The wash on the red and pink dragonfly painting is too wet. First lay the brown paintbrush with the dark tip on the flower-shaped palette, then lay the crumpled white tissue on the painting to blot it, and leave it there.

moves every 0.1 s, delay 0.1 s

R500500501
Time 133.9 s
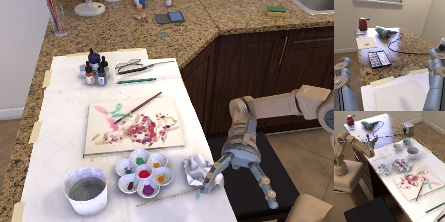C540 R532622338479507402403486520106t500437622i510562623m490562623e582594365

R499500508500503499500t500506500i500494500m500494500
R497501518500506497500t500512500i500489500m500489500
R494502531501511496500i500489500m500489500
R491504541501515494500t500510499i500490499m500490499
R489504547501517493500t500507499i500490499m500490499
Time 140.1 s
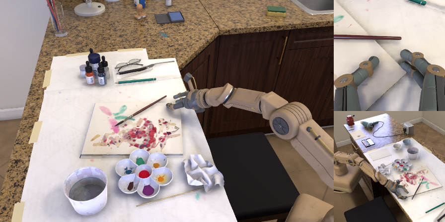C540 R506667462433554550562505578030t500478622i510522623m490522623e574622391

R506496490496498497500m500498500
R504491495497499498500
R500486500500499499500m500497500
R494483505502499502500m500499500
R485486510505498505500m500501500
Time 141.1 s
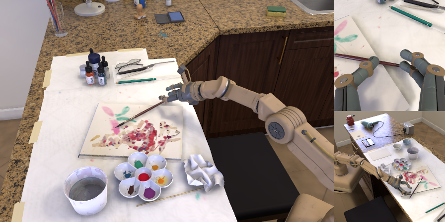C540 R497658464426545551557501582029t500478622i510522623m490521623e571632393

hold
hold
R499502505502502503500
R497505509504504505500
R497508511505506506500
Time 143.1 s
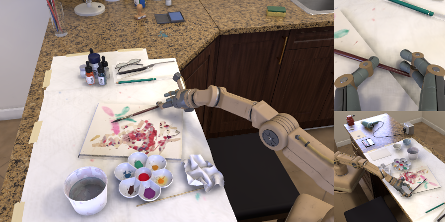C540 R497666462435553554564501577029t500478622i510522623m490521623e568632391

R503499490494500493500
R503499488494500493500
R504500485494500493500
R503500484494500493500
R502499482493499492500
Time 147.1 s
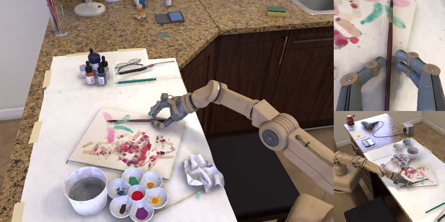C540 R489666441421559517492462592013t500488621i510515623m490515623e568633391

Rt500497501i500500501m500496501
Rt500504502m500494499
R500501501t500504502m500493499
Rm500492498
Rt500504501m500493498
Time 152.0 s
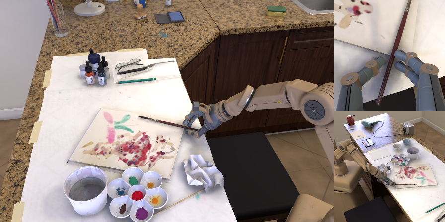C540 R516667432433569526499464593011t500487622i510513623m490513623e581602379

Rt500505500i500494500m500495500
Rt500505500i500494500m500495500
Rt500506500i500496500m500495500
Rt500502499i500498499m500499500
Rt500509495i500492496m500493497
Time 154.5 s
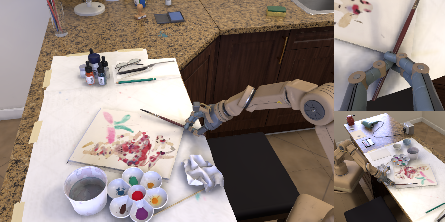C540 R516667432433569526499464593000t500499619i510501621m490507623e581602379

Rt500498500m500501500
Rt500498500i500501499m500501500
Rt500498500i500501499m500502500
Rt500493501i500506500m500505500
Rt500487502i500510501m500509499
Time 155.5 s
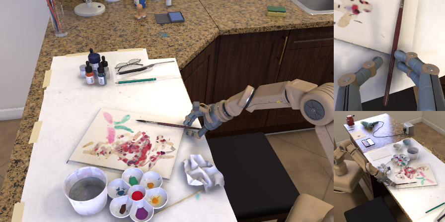C540 R516668432433569526499464593018t500484622i510515623m490516623e581602380

R500501501500501500500
R500501501500502500500
R500502501499502500500
R500502502499502500500
R500502502t500498501
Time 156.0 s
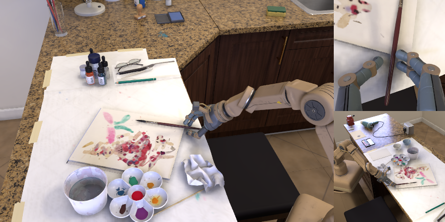C540 R516668432433569527502465594018t500484622i510516623m490516623e581602379

hold
hold
R501501504499496501500t500503501i500495500m500495500
R502500505498493501500t500504500
R502501505499493500500t500505500i500495500m500495500
R501501503500494500500t500505500i500495500m500495500
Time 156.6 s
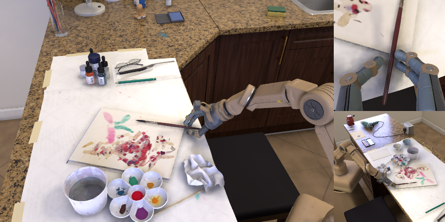C540 R517668433431569522496467594012t500487622i510512623m490513623e582604382

R501501501501495499500t500505500i500495500m500495500
R501501501502498499500t500505500i500495500m500495500
R500500501501499500500t500505500i500495500m500495500
Rt500501500i500500499m500497500
Rt500508496i500493497m500494497
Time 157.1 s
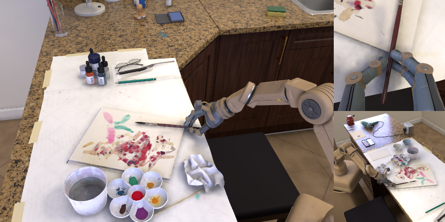C540 R517668433430569519490465593002t500492623i510508624m490508624e582605383

Rt500516491i500487493m500488493
Rt500521487i500482491m500483491
Rt500515492i500487494m500488494
Rt500513493
Rt500512494
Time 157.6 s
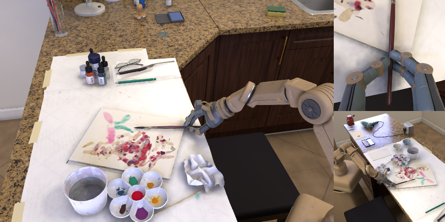C540 R517668433430569519490465593000t500494621i510507623m490507623e582605383

hold
hold
R501496500
R501491499500501501500
R501487497501502502500
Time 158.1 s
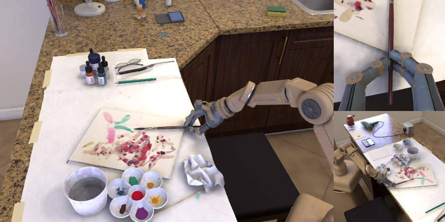C540 R517667433430569519491465593000t500494621i510507623m490508623e582604382

R502485496502502504500
R502486496501502504500
R502489497501501503500i500492496m500486493
R501494498t500509496i500496498m500488494
R501498500500500501500t500506498i500499500m500490496
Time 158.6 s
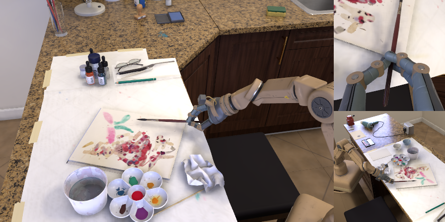C540 R518660431427565523496462593000t500495621i510500620m490508623e585599378

R500500501
Rt500507497
R500500500i500498499
R498499496500496500500
R496497492500490501500
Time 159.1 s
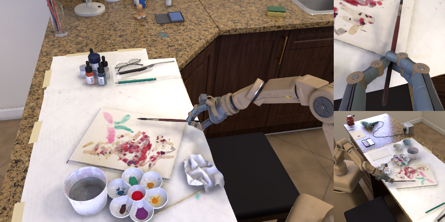C540 R518659430426564521494463593000t500494622i510501621m490508623e585599378

R494496488500485502500
R493495485500482502500
R492494483500480501500
R492494483500479502500
R491495482499479502500t500509495i500496498m500489495
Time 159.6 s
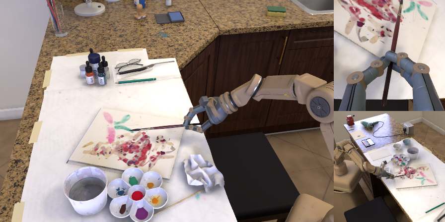C540 R514656421422562495464462585000t500494622i510501621m490508623e584602381

R490495481499479502500t500511494i500494497m500487494
R489496480500479502500t500509495i500496498m500488494
R488497479500479502500t500506497i500498499m500490495
R486498477499479502500
R485499475499479502500i500499499
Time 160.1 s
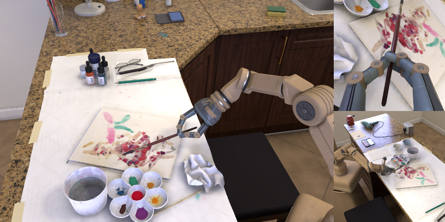C540 R508654410427560468438461568000t500494621i510500621m490507623e578610385

R482500473500479502500t500508496i500498499
R480503471500479502500t500507497i500499499m500491496
R481508472499482502500t500508496i500498499m500490496
R483512476499487502500t500510495i500496498m500488495
R488515484500493501500t500507497i500498499m500490496
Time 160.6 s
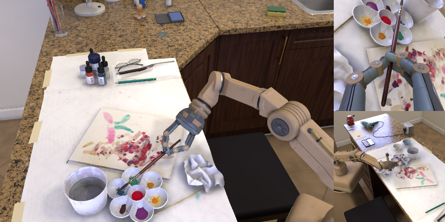C540 R498657394442558443419459541000t500494621i510501621m490507623e567625387

R493516492
R497514497
R499511500
hold
hold
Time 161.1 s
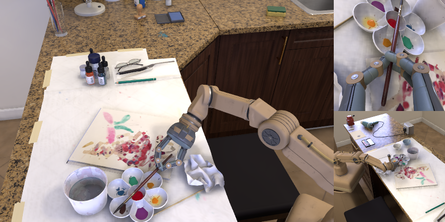C540 R495664390444558441417458538000t500494622i510500621m490507623e565628386

R501500501
hold
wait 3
R501499501
hold
hold
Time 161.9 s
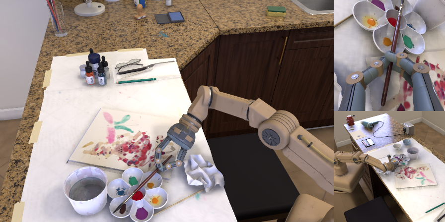C540 R495664390444558441417458538000t500494622i510500621m490507623e565627386

hold
Rt500504499i500499500m500495498
Rt500501500i500499500m500499500
Rt500499500i500501500m500501500
Rt500498500i500502500m500502500
Ri500503500m500502500
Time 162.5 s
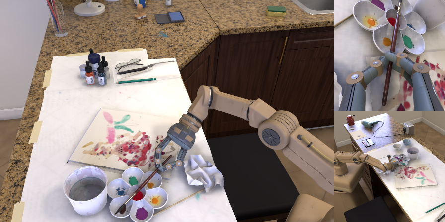C540 R495664390444558441417458538000t500492622i510501621m490509623e565627386

Rt500497499i500504500m500503499
Rt500491499i500511501m500508499
Rt500486500i500518502m500513500
Rt500482500i500522502m500517500
Rt500481501i500523502m500519501
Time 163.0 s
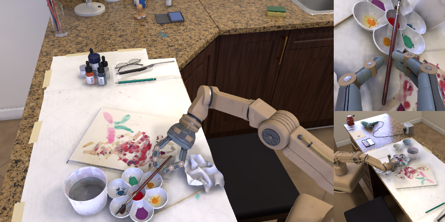C540 R495664390444558441417458538025t500479622i510517623m490520623e565627386

Rt500482500i500520500m500518500
Ri500514500m500512500
Rt500491500
hold
Rt500498500
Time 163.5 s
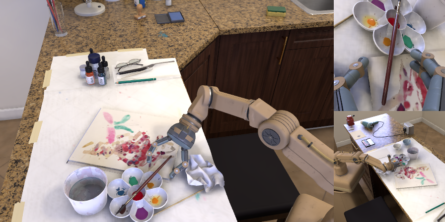C540 R495664390444558441417458538062t500461622i510537623m490537623e565627386

hold
R501495501
R502486502
R501479503500502500500
R498477503499504500500
R493481503498510499500
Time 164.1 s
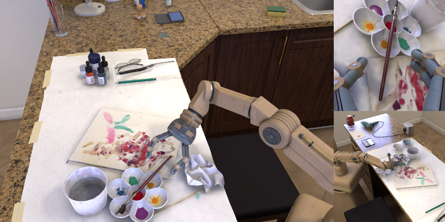C540 R495658391443558442418459540062t500461622i510537623m490537623e566625386

R486489505498518498500
R482495505498524497500
R480497505498526496500
R479499506498526497500
R479500506497526497500
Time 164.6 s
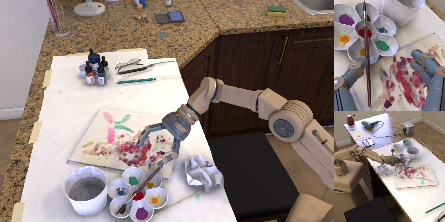C540 R486653393428560465437465569062t500461622i510537623m490537623e567612378

R479501506497526496500
R478503505498526496500
R478504505498526496500
R478505506498526497500
R478505506499526497500
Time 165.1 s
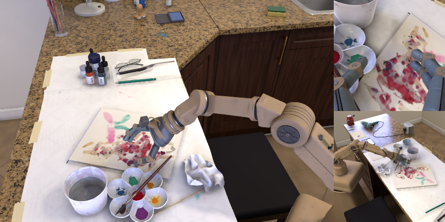C540 R473655397424565502479472594062t500461622i510537623m490537623e563612370

R479505504498524497500
R482504504499521498500
R486503504499516499500
R492502503499510499500
hold
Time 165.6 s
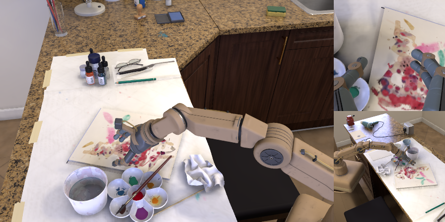C540 R465657398431568524508475596062t500461622i510537623m490537623e553624366

hold
hold
R498507502
R496514503
R497516502
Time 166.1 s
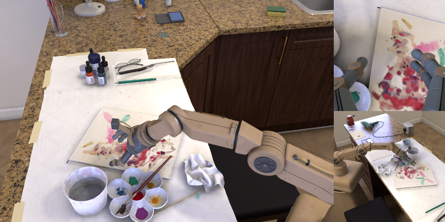C540 R464659399431568525510475596062t500461622i510537623m490537623e552629367

R498515502
R499512501
R501509502500501501500
R503505507
R505502513500501501500
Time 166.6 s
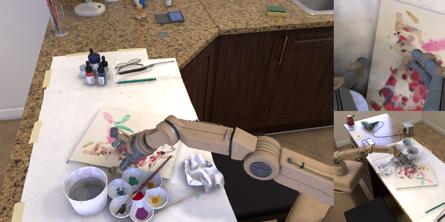C540 R463666400431568526511475596062t500461622i510537623m490537623e552629367

R505500516501502501500
R505500517501502501500t500502500
R505500517
R505500516500502501500t500503500
R506500516501502502500
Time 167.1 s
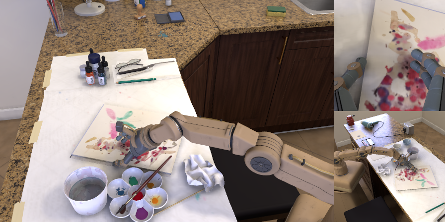C540 R465666408431566528514474596063t500460622i510537623m490537623e553630371

R506499515t500503500
R505491510500501501500
R504483504t500503500
R505476497t500501500
R506475489501500498500t500499500
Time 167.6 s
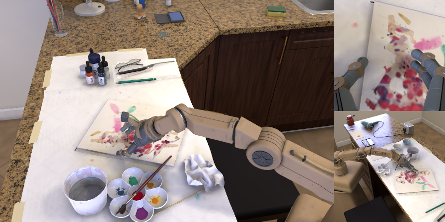C540 R468660412430565530516474595060t500463622i510537623m490537623e555625372

R509481474500498496500
R511489461500496494500
R513494455500495492500
R513497453499495491500
R513499453499495491500
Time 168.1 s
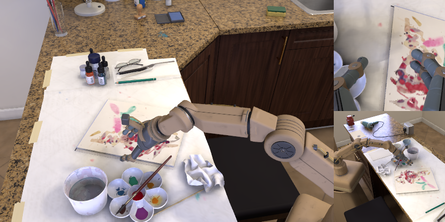C540 R473654395435571526508472596061t500462622i510537623m490537623e561609361

R512500453499495492500
R512502453499495492500
R513504453499494492500
R512505456499495492500
R510504460499496492500
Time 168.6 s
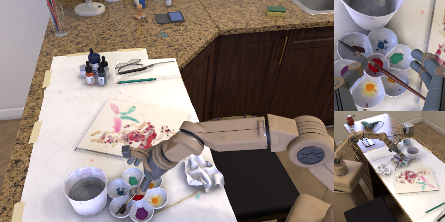C540 R480655369444580520495472596061t500462622i510537623m490537623e565602351

R508503470499496494500
R506503480499497496500
R503502490
hold
hold
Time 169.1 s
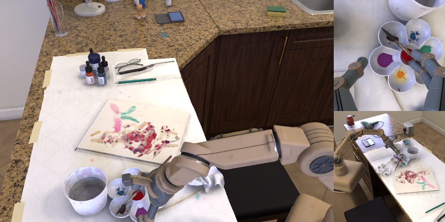C540 R483656356450585518489473596061t500462622i510537623m490537623e565602347

hold
R497504501502500499500
R494509501504500498500
R493512501504500498500
R495512502503500499500
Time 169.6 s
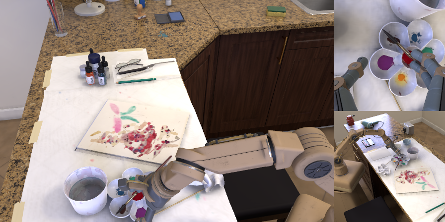C540 R481660356452585522488469594061t500462622i510537623m490537623e562605346

R497510502
R499508502
R500504506
R501501511500501500500
R501500513
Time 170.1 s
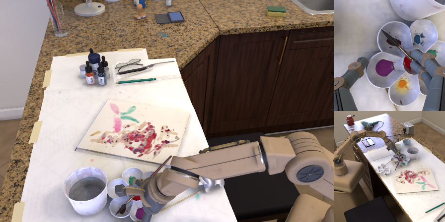C540 R480663359452585523488468594061t500461622i510537623m490537623e560607347

R500500513500501500500
R500500513500501500500
R500500513500501500500
R500500513500501500500
R500499513500501500500
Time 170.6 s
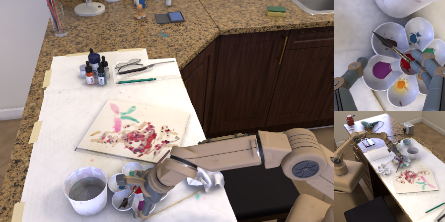C540 R480663366453585524490468594062t500461622i510537623m490537623e560607350

R501496510500501500500
R503492507500501500500
R506486502499504500500
R509483499498507499500
R513489499495512498500
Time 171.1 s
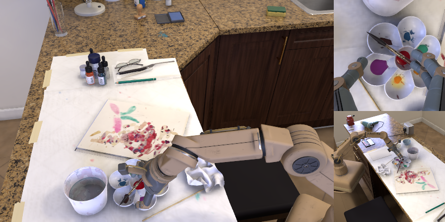C540 R483657368456586525498471596062t500461622i510537623m490537623e561606350

R516497501493517498500
R518501502492520498500
R519502503492521497500
R519501503491522497500
R519501503491522497500
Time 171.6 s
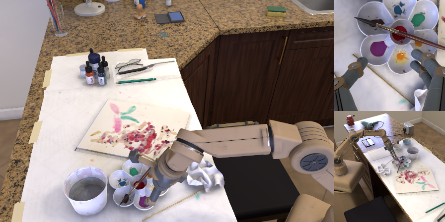C540 R492657368468591526530484594062t500461622i510537623m490537623e564604350

R519502503492521497500
R519502502492521497500
R519502502491521497500
R519502503491521496500
R519502503492521496500
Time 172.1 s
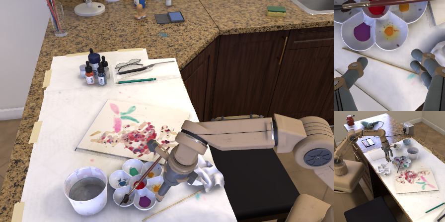C540 R504658369485597520568496573062t500461622i510537623m490537623e565602352

R517501502492519497500
R515501502493516498500
R512501503495513498500
R509501502496510498500
R507500502497507499500
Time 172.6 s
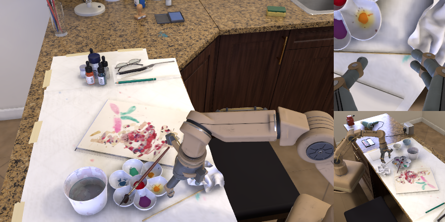C540 R510659370492599513584500554062t500461622i510537623m490537623e567601354

R504500501
R501500501500501500500
hold
hold
R501505501497500498500t500503500i500497500m500497500
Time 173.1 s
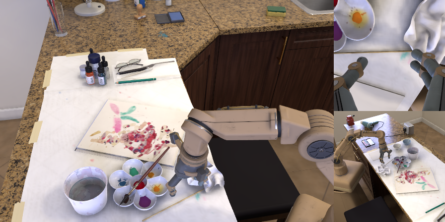C540 R511659370493599512585500552062t500461622i510537623m490537623e568600354

R502509502495500497500t500508500i500492500m500492500
R502511502495500496500t500506500i500496500m500496500
R501511502495500496500t500507500i500494500m500494500
R501512502495500496500t500501500i500498500m500498500
R502512502496501497500t500505500i500495500m500495500
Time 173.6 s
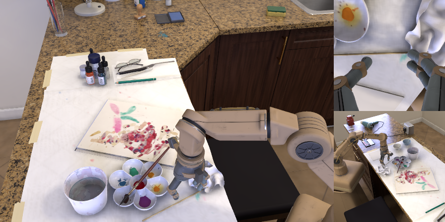C540 R512665370500600503585498552048t500469622i510531623m490531623e564604357

R501510501t500505500i500495500m500495500
R500508501499500500500t500503500i500498500m500498500
R500504501t500512497i500490498m500490498
R501502501t500501500i500498500m500498500
Rt500506499i500495499m500495499
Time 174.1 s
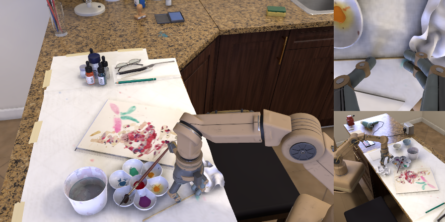C540 R512668370501600501586499551032t500477621i510523623m490524623e563605358

Rt500495502i500502501m500502501
Rt500495502
Rt500493502i500503501m500503501
R501501501t500486501i500508500m500508500
R502502502499500501500t500479500i500513500m500513500
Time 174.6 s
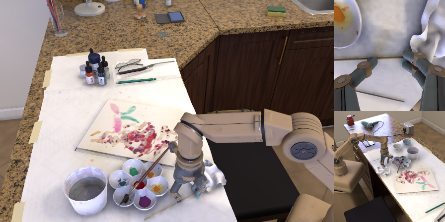C540 R512668370500600501586499551039t500473622i510526623m490526623e563605358

R503502503t500473499i500517500m500517500
R503501503t500469497i500519500m500519500
R502501502t500471495i500517500m500517500
R503500503t500485497
R504499503t500502501
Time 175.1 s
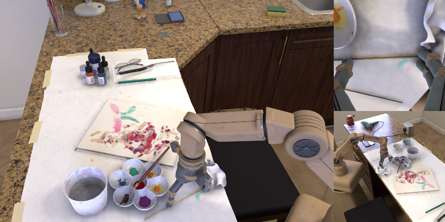C540 R513669371500600500586500551101t500435619i510550624m490550624e565604358

R503500503t500511503
R503500502t500511503
R503500502
R503500502
R503500503
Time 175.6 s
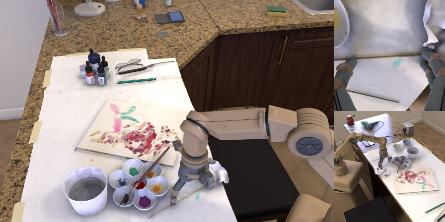C540 R515668372499600500586500551092t500446622i510552624m490552624e566603358

R503500503
R503500503t500502500
R504500503
hold
R503500502
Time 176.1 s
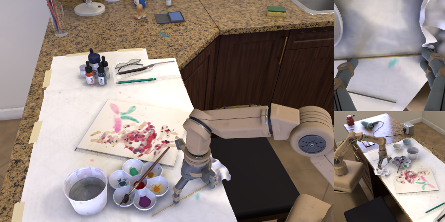C540 R516668373499600500586500551090t500447622i510552624m490552624e567602359

R503500503
R503500503t500500501
R503500502
hold
hold
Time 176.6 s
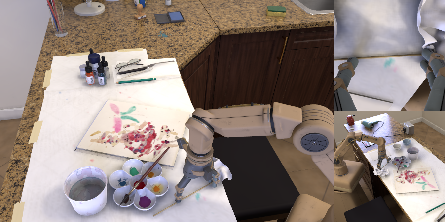C540 R518668374499600500586500551091t500447623i510552624m490552624e568601359

hold
R499501501500499499500t500494500i500506500m500506500
R498501501501498498500t500490500i500509500m500509500
R497501500t500489500i500509500m500509500
R496501499t500492499i500506500
R496501499t500494498m500502500
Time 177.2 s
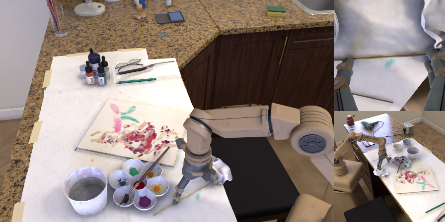C540 R517668374501600501585499553106t500437623i510561623m490561623e566602359

R497501499t500496498i500501500
R498501499t500498499
Rt500500499
R498500500t500502501
R497500499t500503501
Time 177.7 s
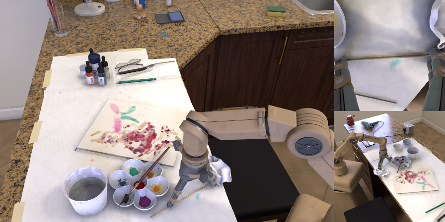C540 R515669373501600501585499553106t500432621i510563623m490562623e565603358

R496500498t500503501
R495500498t500503501
R496500498t500503501
Rt500503501
hold
